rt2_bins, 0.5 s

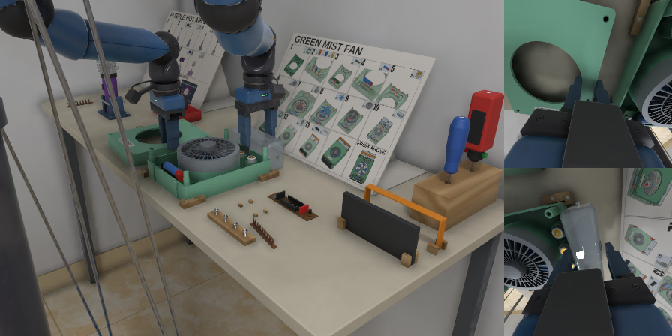R 553 -114 62, 0 0 -100, 86 -51 0, 64. L 503 97 39, 1 0 -100, -58 -81 -1, 27. Base. Camera -393 -468 451, 84 33 -42, 36 -93 0

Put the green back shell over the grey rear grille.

0 128 128 142 128 128 128 81 128 128 128 128 128 128 218 128 128 128
